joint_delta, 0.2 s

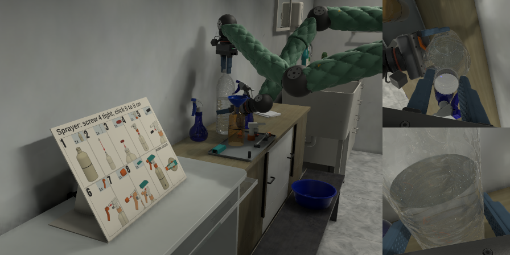R joints 95 0 -141 80 -160 68 135, 981 59 114, 95 -12 -29, -13 -99 1, 85. L joints 65 9 -40 67 -135 116 94, 977 61 305, 0 -1 -100, 85 -52 0, 33. Torso joints 776. Base. Camera 279 1684 535, 46 -84 -28, -88 -48 0

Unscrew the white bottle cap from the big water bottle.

R500501501502496503507490 L492488524499466513765467 T499 B500500500
